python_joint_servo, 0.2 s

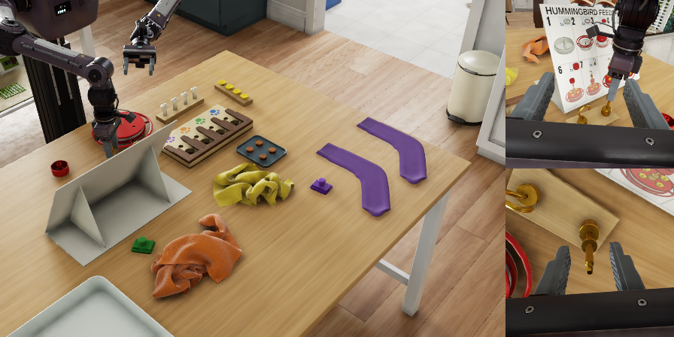R joints 94 29 -112 63 -73 12 -85, 600 -240 894, 0 0 -100, 51 -86 0, 41. L joints 57 54 -94 125 24 -21 -119, 501 -19 1048, 70 -70 -9, -70 -71 9, 72. Torso joints 741. Base. Camera 1961 -1112 2112, -50 58 -64, 76 65 0
right.servo_j([1.646, 0.505, -1.963, 1.101, -1.280, 0.214, -1.490])
right.gripper.move(0.041)
left.servo_j([0.997, 0.941, -1.645, 2.177, 0.418, -0.365, -2.076])
left.gripper.move(0.072)
torso.move(0.741)
base.move(0.000, 0.000, 0.000)

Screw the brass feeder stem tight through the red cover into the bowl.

right.servo_j([1.609, 0.491, -1.981, 1.078, -1.235, 0.208, -1.490])
